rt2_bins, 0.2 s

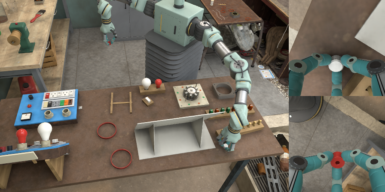R 390 -289 999, 0 0 -100, 79 -61 0, 17, tips 0 -15 146, 14 9 146, -14 9 146. L 430 692 818, 0 0 -100, 41 -91 0, 19, tips 0 16 146, 16 -9 146, -16 -9 146. Base. Camera 1207 814 1903, -50 -47 -73, -69 73 1

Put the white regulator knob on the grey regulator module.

0 128 128 128 128 128 128 252 128 128 128 128 128 128 128 128 128 128 128 138 128 128 128 247 128 128 128 128 128 128 128 128 128 128 128 128
